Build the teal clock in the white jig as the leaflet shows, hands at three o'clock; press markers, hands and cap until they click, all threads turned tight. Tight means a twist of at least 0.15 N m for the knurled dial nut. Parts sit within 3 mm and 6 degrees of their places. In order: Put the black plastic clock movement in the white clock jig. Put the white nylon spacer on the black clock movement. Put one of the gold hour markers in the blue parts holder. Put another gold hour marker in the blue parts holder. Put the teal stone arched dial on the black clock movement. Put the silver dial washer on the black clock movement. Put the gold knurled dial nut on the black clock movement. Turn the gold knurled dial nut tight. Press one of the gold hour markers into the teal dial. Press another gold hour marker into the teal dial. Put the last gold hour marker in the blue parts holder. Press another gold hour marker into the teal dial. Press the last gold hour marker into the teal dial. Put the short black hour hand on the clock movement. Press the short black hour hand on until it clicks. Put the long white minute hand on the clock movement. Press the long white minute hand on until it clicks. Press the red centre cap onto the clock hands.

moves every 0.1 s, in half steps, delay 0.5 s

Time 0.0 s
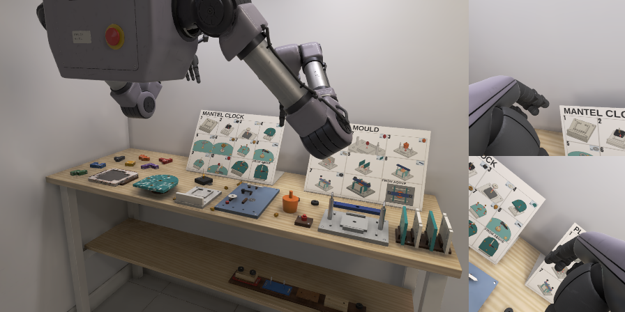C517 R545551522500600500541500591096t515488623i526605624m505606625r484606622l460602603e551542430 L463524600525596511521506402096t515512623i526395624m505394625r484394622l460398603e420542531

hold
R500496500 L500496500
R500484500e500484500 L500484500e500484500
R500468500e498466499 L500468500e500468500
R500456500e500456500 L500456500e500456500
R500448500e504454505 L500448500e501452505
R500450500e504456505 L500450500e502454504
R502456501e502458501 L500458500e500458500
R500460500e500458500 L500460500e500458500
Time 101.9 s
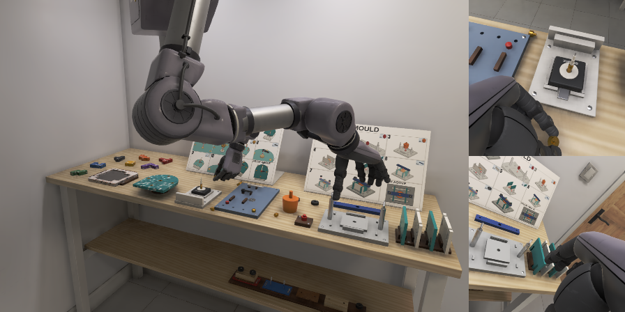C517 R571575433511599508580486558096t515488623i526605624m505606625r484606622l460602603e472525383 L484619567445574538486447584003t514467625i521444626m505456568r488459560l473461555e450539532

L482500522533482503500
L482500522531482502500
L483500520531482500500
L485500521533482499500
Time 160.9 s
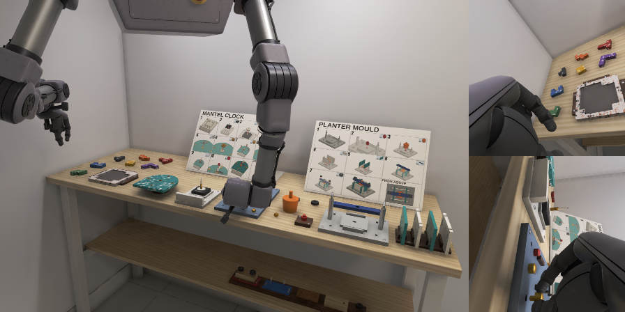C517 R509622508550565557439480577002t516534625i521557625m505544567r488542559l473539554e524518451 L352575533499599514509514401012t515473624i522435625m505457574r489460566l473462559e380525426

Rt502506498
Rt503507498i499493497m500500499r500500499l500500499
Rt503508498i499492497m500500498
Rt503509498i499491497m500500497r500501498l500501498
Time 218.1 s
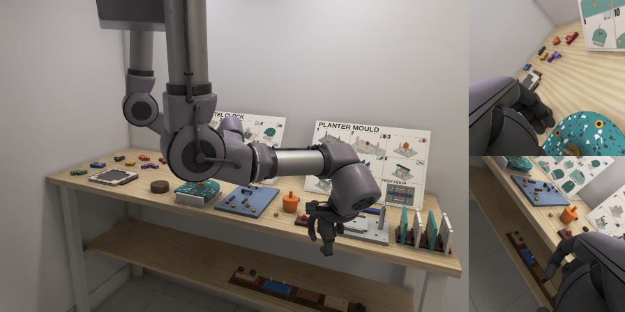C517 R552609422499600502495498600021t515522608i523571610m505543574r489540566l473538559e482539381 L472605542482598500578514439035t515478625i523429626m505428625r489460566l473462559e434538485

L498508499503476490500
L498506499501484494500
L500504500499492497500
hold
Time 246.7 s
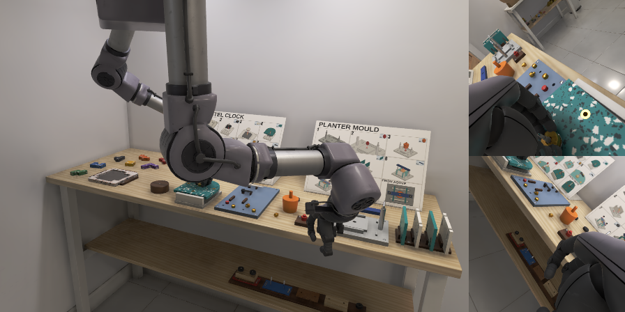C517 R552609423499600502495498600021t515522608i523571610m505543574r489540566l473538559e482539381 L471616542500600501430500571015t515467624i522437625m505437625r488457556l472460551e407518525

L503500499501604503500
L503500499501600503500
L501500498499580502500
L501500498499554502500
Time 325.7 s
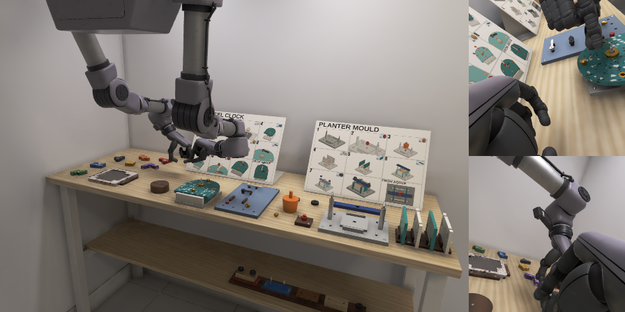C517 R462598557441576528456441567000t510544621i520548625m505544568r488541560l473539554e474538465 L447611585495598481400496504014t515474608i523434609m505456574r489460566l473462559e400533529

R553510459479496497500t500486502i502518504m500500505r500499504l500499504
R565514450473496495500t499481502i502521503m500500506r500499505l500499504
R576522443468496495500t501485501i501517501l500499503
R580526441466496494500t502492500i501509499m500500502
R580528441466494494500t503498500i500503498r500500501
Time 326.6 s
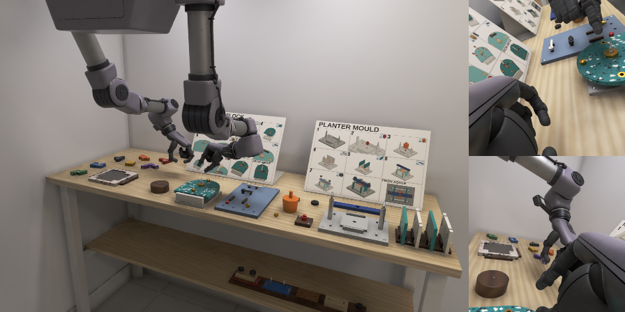C517 R478603543444582507451460578015t510526623i522567629m505544574r489540565l473538559e486538459 L447611585495598481400496504014t515474608i523434609m505456574r489460566l473462559e400533528

R576528443468494495500i500499500
R573528444468496495500t501501501
R565528450471496494500i500499500
R550526463477496496500
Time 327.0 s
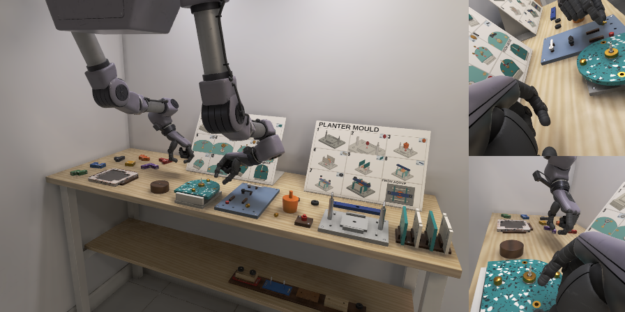C517 R495609529447584485448482583016t513525623i522567626m505544574r489540566l473537559e498537459 L447611585495598481400496504014t515474608i523434609m505456574r489460566l473462559e400533528

R533524476486498496500
R517516487
R504504498498498499500
hold
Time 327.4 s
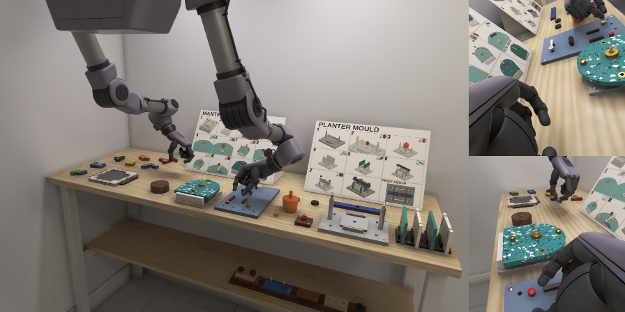C517 R512615516451579464445504583014t514526624i522567626m505544574r489540566l473537559e508534465 L447611585495598481400496504014t515474608i523434609m505456574r489460566l473462559e400533528

R499500502
hold
R499502502
R492508509
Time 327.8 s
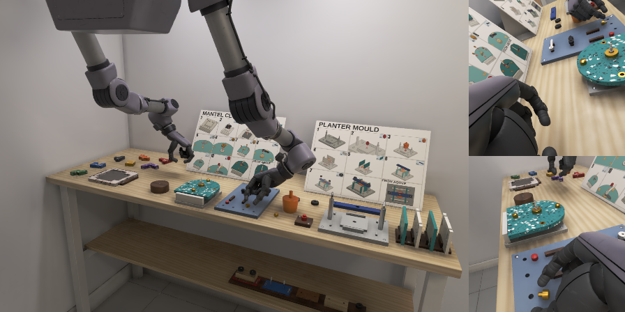C517 R518619511452576456444512582014t515527624i522566626m505544574r489540566l473537559e511532470 L447611585495598481400496504014t515474608i523434609m505456574r489460566l473462559e400533528

R488516516501502498500
R489520514
R495518509500502500500
R497516505
R498514503
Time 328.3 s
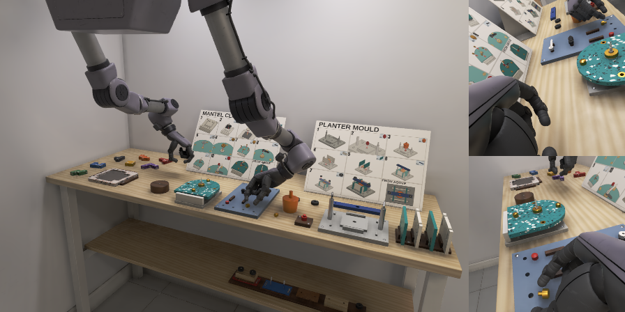C517 R518619512453576456443512581014t515527624i522566626m505544574r489540566l473537559e511532472 L447611585495598481400496504014t515474608i523434609m505456574r489460566l473462559e400533528

hold
R500504500
Rt500504500i500496500
Rt500506500i500495500
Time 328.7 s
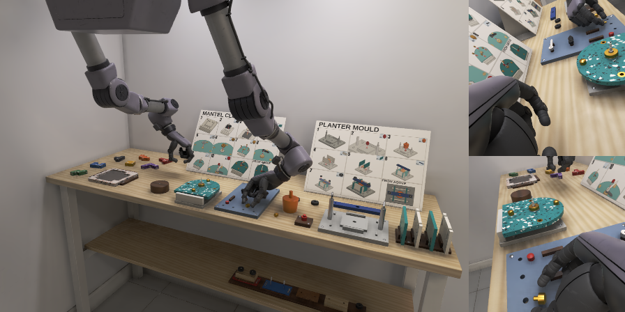C517 R516624515452577457444512582014t515527624i522566626m505544574r489540566l473537559e511531478 L447611585495598481400496504014t515474608i523434609m505456574r489460566l473462559e400533528

hold
Rt499506500i499493500
Rt499506499i499493499
Rt499507499i500493499
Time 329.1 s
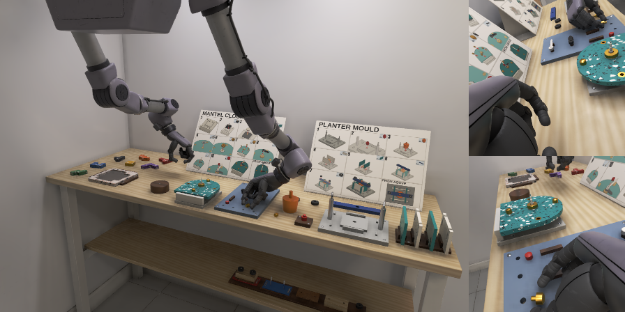C517 R515624515452576457444511582013t515526625i522565626m505544574r489540566l473537559e511530479 L447611585495598481400496504014t515474608i523434609m505456574r489460566l473462559e400533528

Rt498507499i499493499
Rt499503499i500498499
Rt499507498i500494498m500500498r500500498l500500499
Rt499510496i499492496m500500497r500500497l500500497
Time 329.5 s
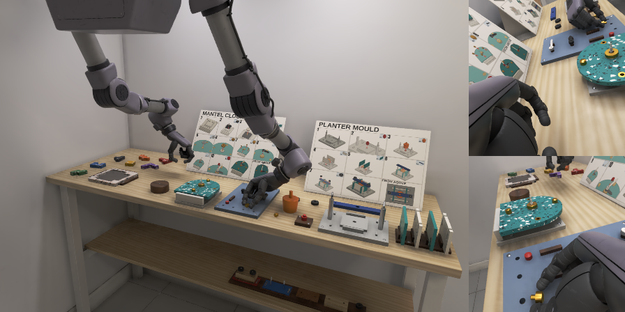C517 R515624515452577457444512582006t516531625i522560626m505544574r489540566l473537559e511530480 L447611585495598481400496504014t515474608i523434609m505456574r489460566l473462559e400533529

Rt499510497m500500497
Rt499510497i499492497m500500497r500500497
Rm500500497r500500497l500500498
Rm500500497l500500498
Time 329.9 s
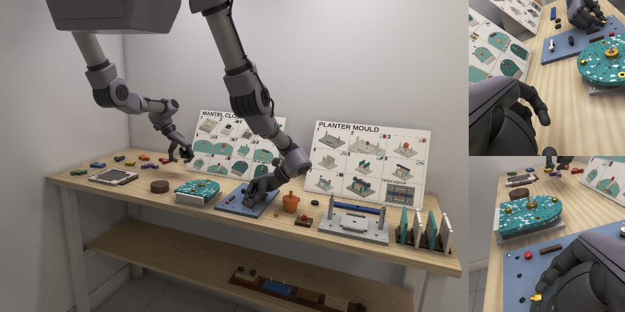C517 R516624515453577457444512582003t517532625i521557626m505544574r489540566l473537559e511530479 L447611585495598481400496504014t515474608i523434609m505456574r489460566l473462559e400533529

Rm500500497r500500497l500500498
R498498499m500500497l500501498
R498488499
R499476497498500499500m500500497r500501498l500501498
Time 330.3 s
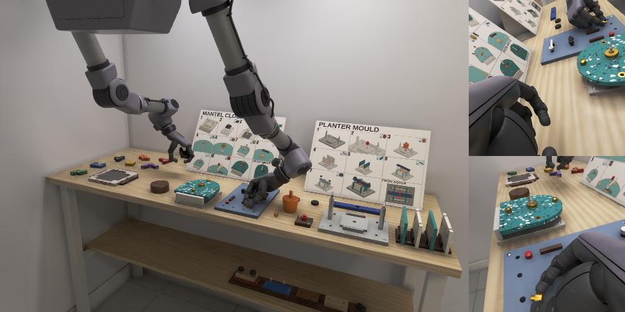C517 R516624515453577457444512582003t517532624i521556625m505544570r489540562l473537556e511530479 L447611585495598481400496504014t515474608i523434609m505456574r489460566l473462559e400533528

R503468495494502494500t502507498i500494498
R504472489487506490500t503506499i500495499m500501499r500502499l500501499
R508480484480508486500i500494498m500500501l500501500
R509488482476508481500t502508498i499493497
R511492481473510479500i499492497
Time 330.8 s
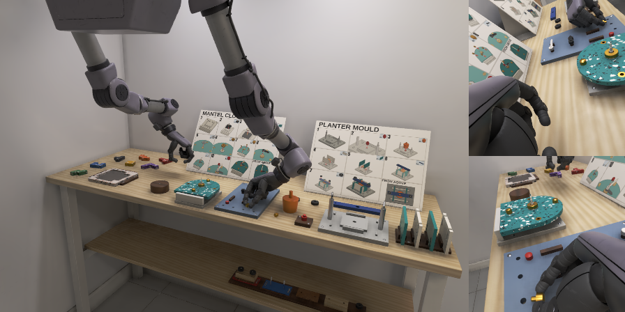C517 R515623515453577457444512582002t514533624i521556625m505544566r489540559l473538553e510532475 L447611585495598481400496504014t515474608i523434609m505456574r489460566l473462559e400533528

R510492480474512477500t501510497i499491497m500501499r500500499
R512492479475510476500t502509497m500501498l500501499
R512492479476510474500
R516492481477512472500
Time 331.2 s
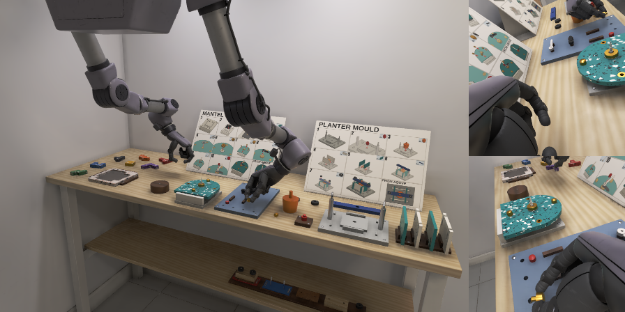C517 R517617512458576450450526582002t515533625i521556626m505544565r488542557l472539552e506535465 L447611585495598481400496504014t515474608i523434609m505456574r489460566l473462559e400533529

R514492480477510472500
R516490481479510473500
R515490483482510473500
R515492483483510471500
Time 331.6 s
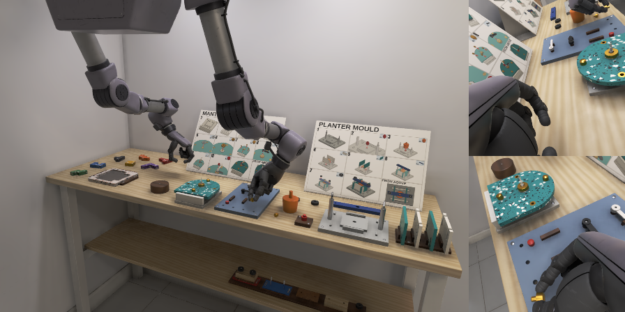C517 R520615507466572439463549579002t515534624i521556626m505545564r488542557l472540552e501536461 L447611585495598481400496504014t515474608i523434609m505456574r489460566l473462559e400533529

R515492483482510468500
R516492484485510467500
R516494484487508467500
R516494484489508468500
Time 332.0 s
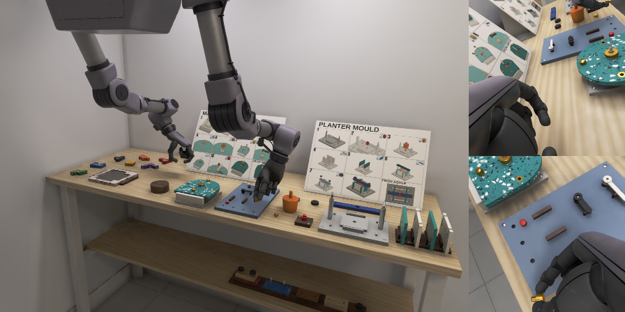C517 R524613503474568431482567572002t515533624i521556626m505545563r488542557l472540551e496537459 L447611585495598481400496504014t515474608i523434609m505456574r489460566l473462559e400533529

R515496486490508466500t503509498m500500499r500501499l500500499
R517500487491506464500t503508498i499492497
R515502490494506464500t503509498i499491497
R518502490494506464500
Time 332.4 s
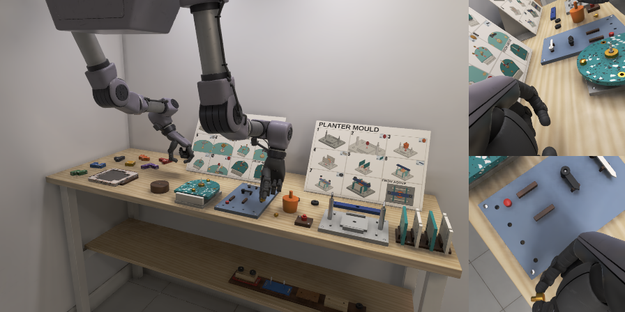C517 R528611499484564425505577564002t515533624i521556626m505545563r488542557l472540551e490538458 L447611585495598481400496504014t515474608i523434609m505456574r489460566l473462559e400533528

R517502491497504463500
R516500493499502462500i499491496
R513502494503500464500
R512502496504498463500
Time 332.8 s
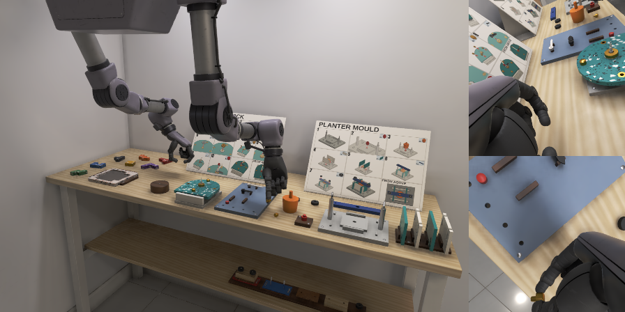C517 R532611496496562421528576558003t516533624i521556626m505545563r488543556l472540551e484538458 L447611585495598481400496504014t515474608i523434609m505456574r489460566l473462559e400533528

R513500498506498464500
R511500502507496465500
R508500502510494464500
R505502503513492466500
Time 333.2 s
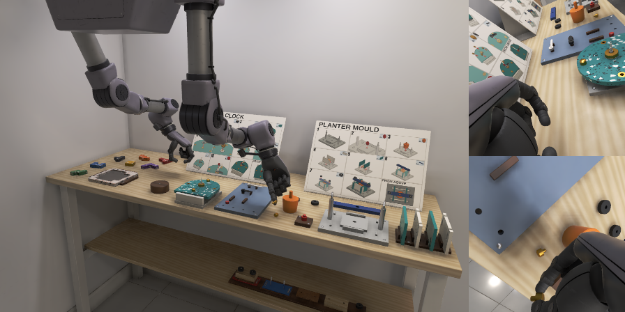C517 R536611494511560421552565556003t516533625i521556625m505545562r488543556l472540550e478538456 L447611585495598481400496504014t515474608i523434609m505456574r489460566l473462559e400533528

R504502505514488469500
R503502507514486469500
R498502511518484471500
R496502511518482474500
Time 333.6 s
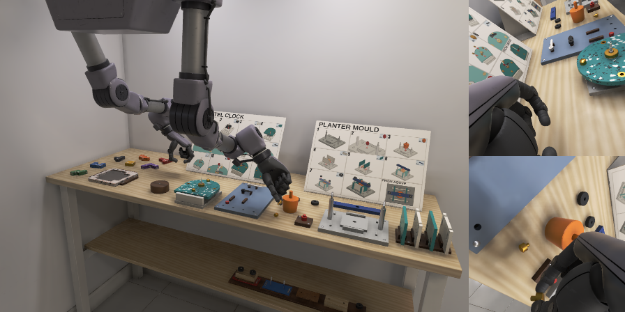C517 R539610494527559424564548560003t516533625i521556625m505545562r488543556l472540550e472538453 L447611585495598481400496504014t515474608i523434609m505456574r489460566l473462559e400533528

R493502512519480476500
R487506513520476479500
R483508513522474483500
R480512514523472486500
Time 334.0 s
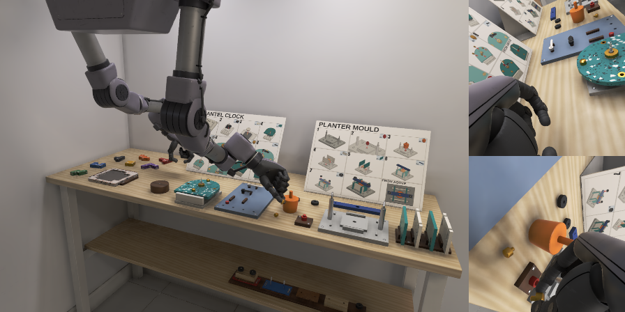C517 R541611497549558435567522571003t516533625i521556625m505545562r488543556l472540550e469537449 L447611585495598481400496504014t515474608i523434609m505456574r489460566l473462559e400533529

R477512514521470489500
R471512513517468494500
R466512510517466499500
R463512508515466502500
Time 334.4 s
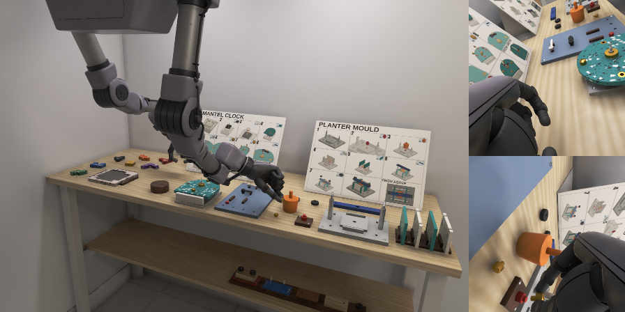C517 R539611500566557450558504581003t516533625i521556625m505545562r488543556l472540550e467536443 L447611585495598481400496504014t515474608i523434609m505456574r489460566l473462559e400533529

R462512505513466505500
R458512503511466509500
R457512498507468511500
R461510495503472514500
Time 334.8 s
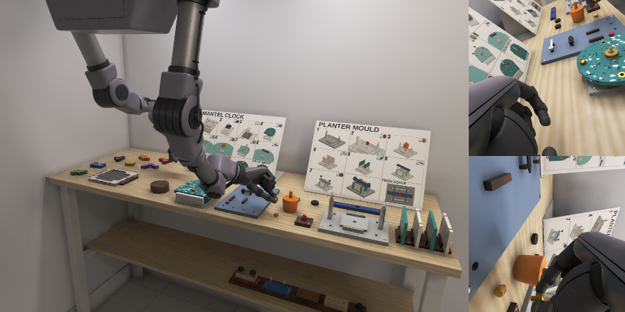C517 R533614504578557474539488591003t516533625i521556625m505545562r488543556l472540550e468534435 L447611585495598481400496504014t515474608i523434609m505456574r489460566l473462559e400533529

R471514494502478513500
R481520496500486507500
R491518499500492504500
Rt502507498i499494498m500500501r500499501l500500501
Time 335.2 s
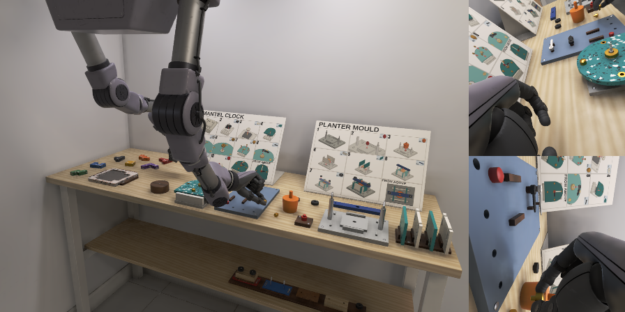C517 R524617506578562499516481597003t516533625i521556625m505545562r488543556l472540550e470532428 L447611585495598481400496504014t515474608i523434609m505456574r489460566l473462559e400533529

Rt501505499i499496499m500499503r500499502l500499502
Rm500499504r500499503l500499503
Rr500499503
R501502498m500500502l500499502
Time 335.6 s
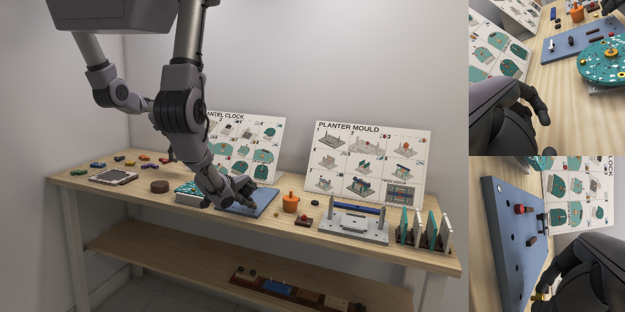C517 R518621505573567509504482598003t516533625i521556625m505545562r488543556l472540550e472531425 L447611585495598481400496504014t515474608i523434609m505456574r489460566l473462559e400533528

R501508498501500498500
R500510500
R499510502
R500506500
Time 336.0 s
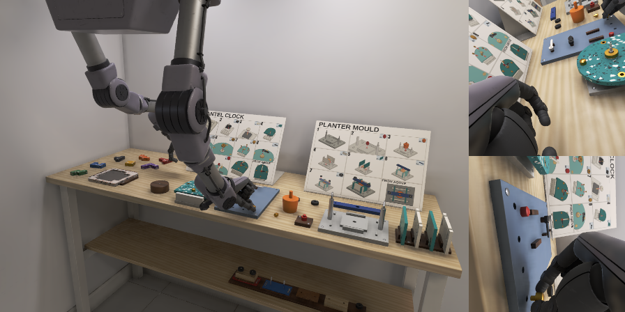C517 R518621506573568510503482598003t516533625i521557626m505544566r488542558l472539553e473531425 L447611585495598481400496504014t515474608i523434609m505456574r489460566l473462559e400533528

R500504500
hold
Rt503506498i499493497
Rt503507498i499492497
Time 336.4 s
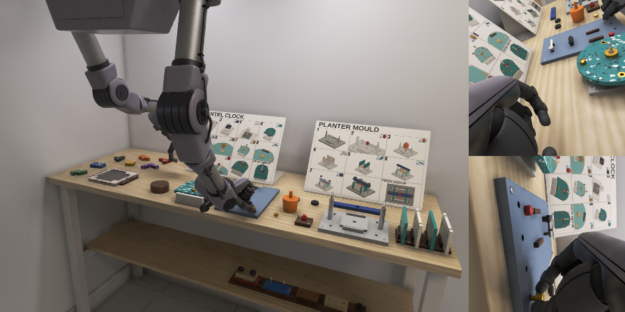C517 R518623505573567510503481598003t516533625i521557626m505544567r488541559l473539554e473531426 L447611585495598481400496504014t515474608i523434609m505456574r489460566l473462559e400533528

Rt502504499i500496499
Rt500500501i500501500
Rt500499500i500501500
Ri500501500
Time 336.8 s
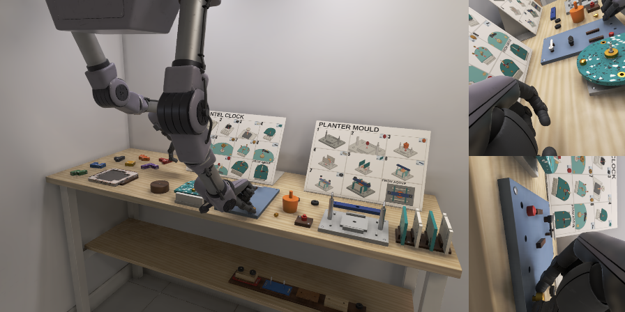C517 R518623505573567510503481598002t515533625i521557626m505544567r488542559l473539554e473531426 L447611585495598481400496504014t515474608i523434609m505456574r489460566l473462559e400533528

Rt500498500i500501500
Rt501498500i500501500
Rt501493500i501505500
Rt501491500i501509500m500500504r500499503l500499503
